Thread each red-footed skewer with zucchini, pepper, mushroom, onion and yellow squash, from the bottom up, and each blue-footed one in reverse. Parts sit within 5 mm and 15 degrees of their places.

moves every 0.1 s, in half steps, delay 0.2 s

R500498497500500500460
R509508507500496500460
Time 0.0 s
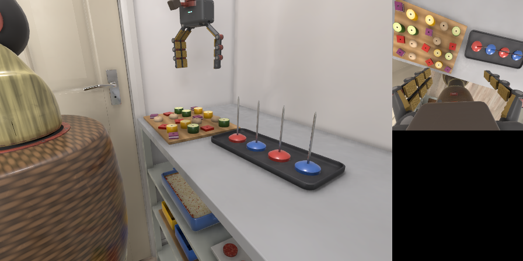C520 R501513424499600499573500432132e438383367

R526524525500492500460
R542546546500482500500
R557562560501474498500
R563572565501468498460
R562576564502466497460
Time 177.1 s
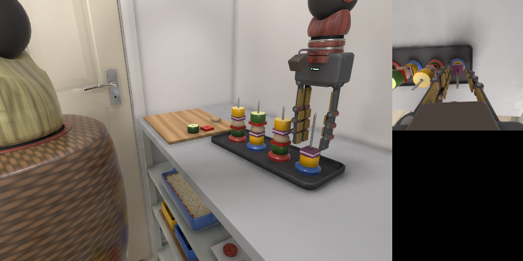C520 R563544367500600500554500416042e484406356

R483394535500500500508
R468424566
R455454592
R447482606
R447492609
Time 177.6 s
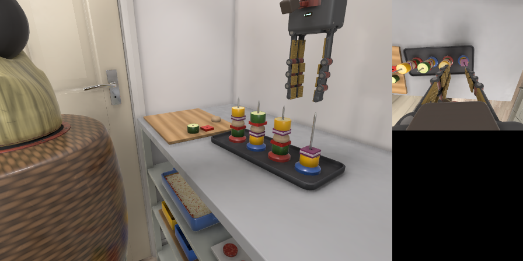C520 R558523379500600500554500416044e471396359

R446496607
R447496606
R447496606
R446498607
R446498607
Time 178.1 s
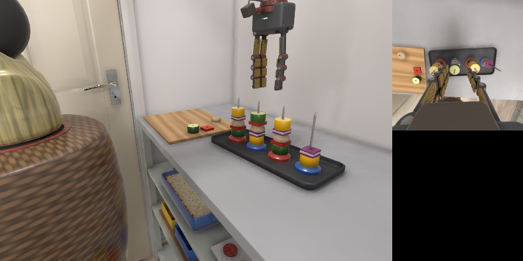C520 R545522406500600499554499416050e465394370

R447500609
R448512607
R449526603
R453544595
R456556591
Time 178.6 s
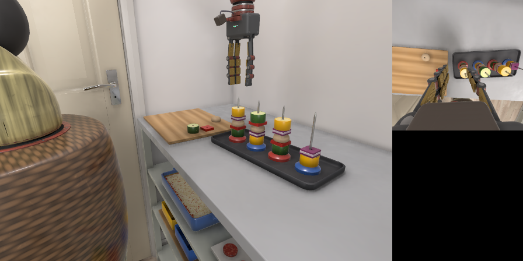C520 R532524433500600499554499416050e462396382

R459566585
R460572580
R462578577
R464580571
R474572556
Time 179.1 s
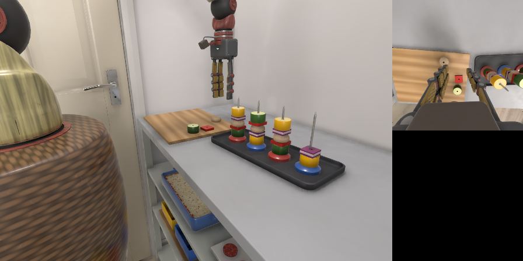C520 R522542456500600499554499416050e464406397

R483558535
R493534512
hold
hold
hold
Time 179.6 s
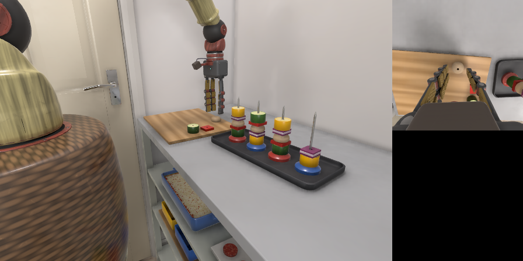C520 R518554464500600499554499416050e466414405

R501498498
hold
hold
R502498497
R504498495
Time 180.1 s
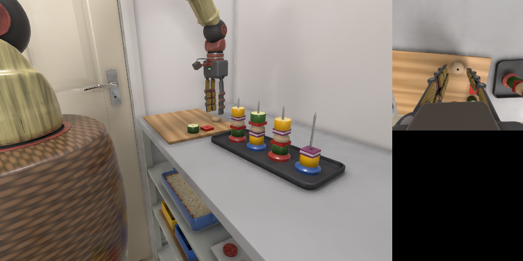C520 R518554464500600500554500416050e466414405

hold
hold
hold
R498514499
R497530498502500501491
R497540498
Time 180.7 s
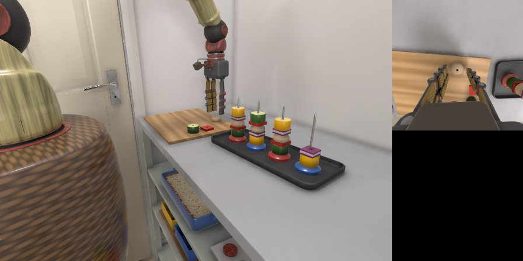C520 R519555464500600500554500416050e467415406

R501534498
R500520497
hold
hold
hold
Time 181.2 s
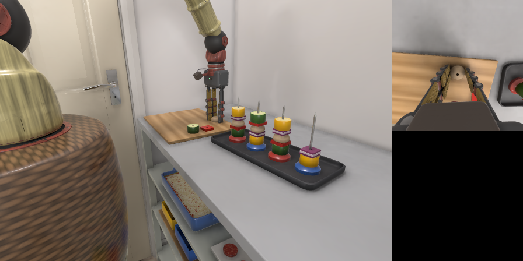C520 R518563464500600500554500416041e469419408

hold
hold
hold
hold
hold
hold
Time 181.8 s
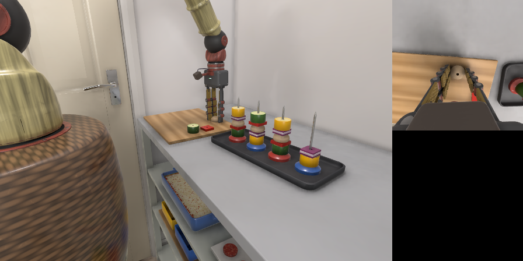C520 R518563464500600500554500416041e469419408

R498496496
hold
hold
hold
R500496497500500500497
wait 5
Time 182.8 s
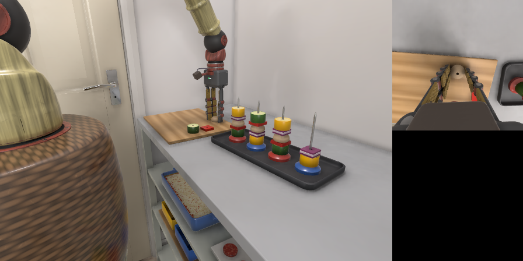C520 R518562464500600500554500416040e469419408

hold
R501468496
R502436491
R514406473
R523400449
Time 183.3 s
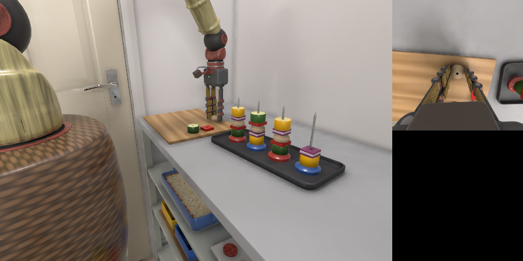C520 R518559464500600500554500416039e468418407

R533402429
R537412417
R542420411
R543426407
R545436401
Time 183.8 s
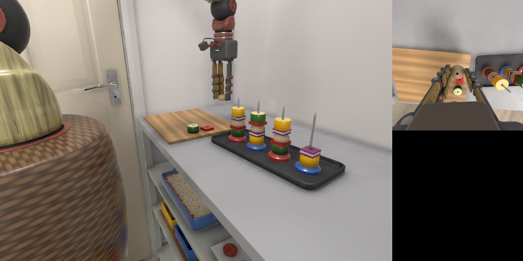C520 R525536449500600501554501416039e464404393

R548450395
R551468390
R554482387
R552492386
R552496386
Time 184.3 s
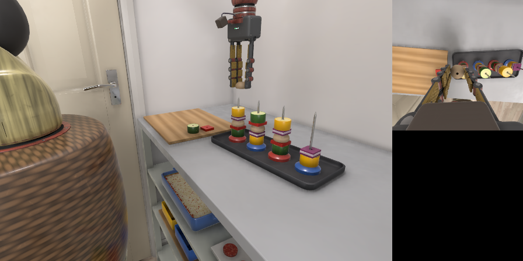C520 R538524421499600501554501416039e463395375

R552498386497500498500
R552498386
R549498386
R549500386
R551502387
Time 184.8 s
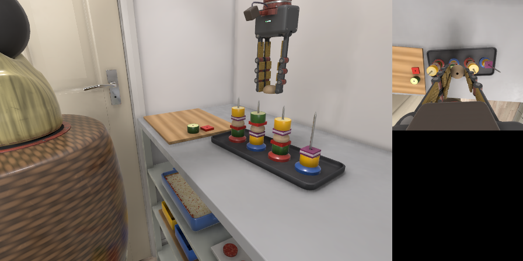C520 R551523393500600501554501416039e468395364

R548504390
R542506408
R530510430
R515506461
hold
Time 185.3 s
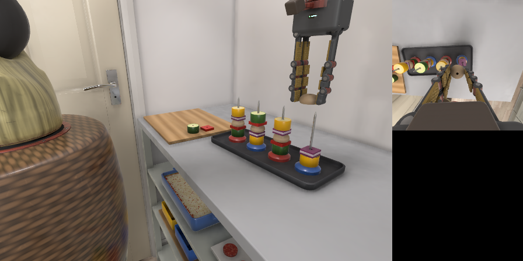C520 R562525370500600501554501416039e474398356

hold
hold
hold
hold
hold
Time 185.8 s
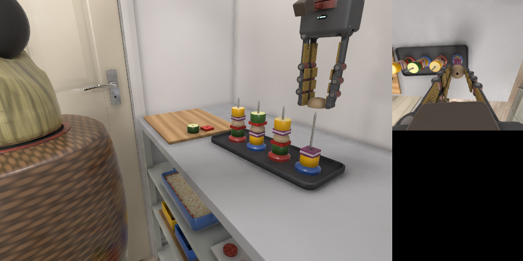C520 R563526367500600500554500416039e476399355

R496496502
hold
hold
hold
hold
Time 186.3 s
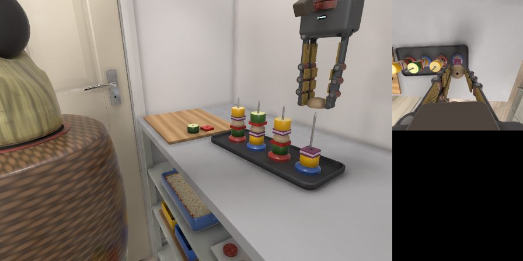C520 R563526367500600500554500416039e476399355

R497506500
R497516500
R496522499
R497522500
R496534499
R496550499
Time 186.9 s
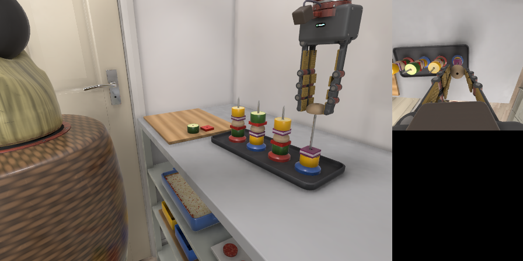C520 R563530367500600500554500416039e477400355

R497570500
R499580502500500500513
R497572500
R496550499
R498520499
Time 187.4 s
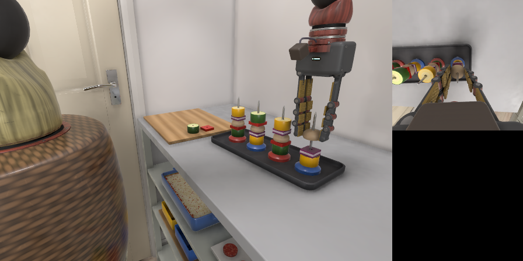C520 R563548367499600500554501416039e486408356

R496504499
hold
hold
hold
hold
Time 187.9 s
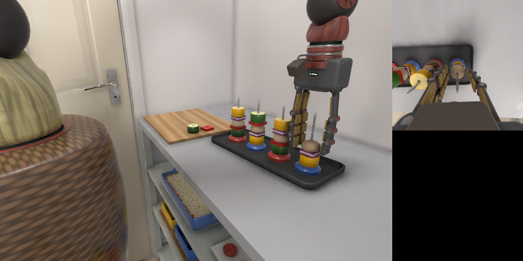C520 R563551367500600500554500416052e487410356

hold
R497468500
R497438500
R497402500
R490392503500500500494
R481390521
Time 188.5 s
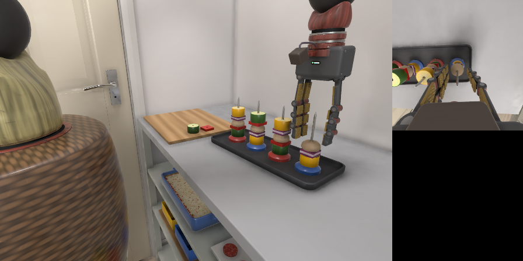C520 R563541367500600500554500416052e482405356

R464408545
R446438572
R433468588
R426488594
R426494594
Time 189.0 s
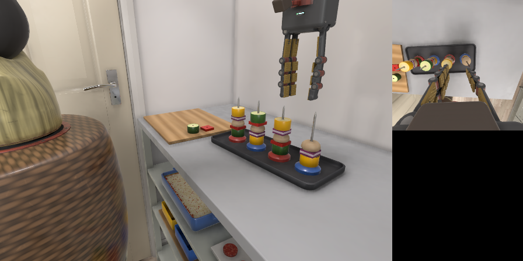C520 R554522380501600500554499416046e468394359

R424498593
R427498593
R426498594
R426498594
R424498596
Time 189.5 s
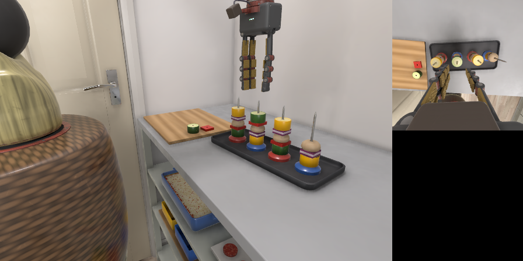C520 R538522401501600499554499416046e460392365

R426502594
R429520589
R435544582
R444568571503502502500
R454584561
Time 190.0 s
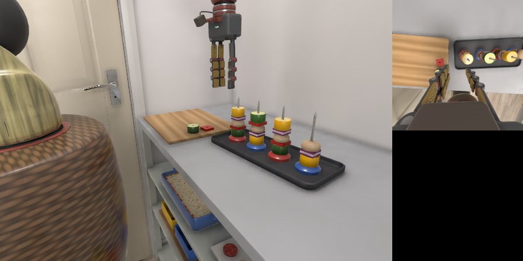C520 R518526427501600499554499416046e453392376

R460598550
R468600541
R476588527
R486568514
R495538503
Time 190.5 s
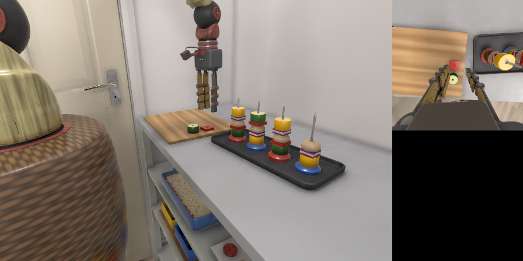C520 R509549440500600499553499415046e458402390

R498512499
hold
hold
hold
hold
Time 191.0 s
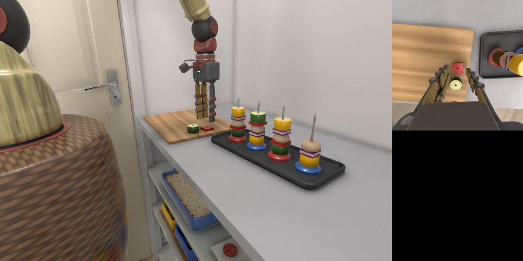C520 R508554440500600500553500415046e460404392

hold
R501498496
R501498496
Re513500516
hold
hold
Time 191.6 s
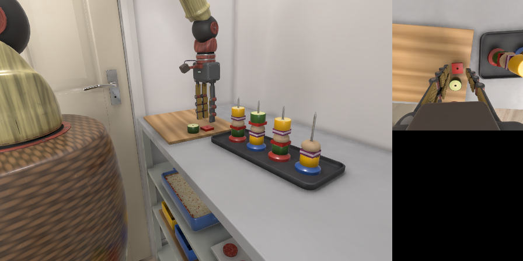C520 R508554440500600500553500415046e461404392

hold
R500512497
R498530499500500500486
R498540499
R500536500
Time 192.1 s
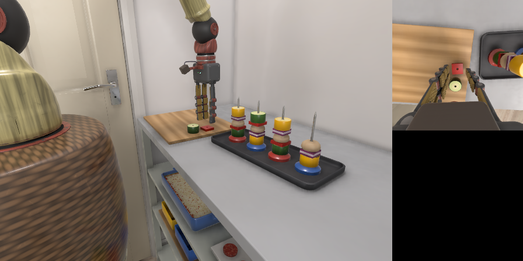C520 R508557440500600500553500415046e462406394

R500520497
hold
hold
hold
hold
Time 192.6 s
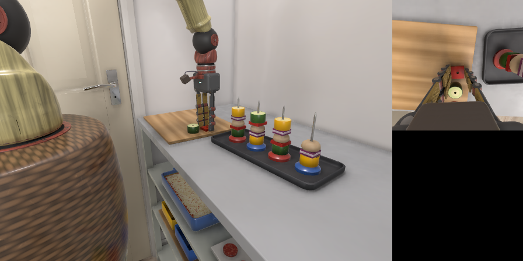C520 R508563440500600500553500415035e464409396

hold
R501498498500498500497
hold
hold
hold
R500470497
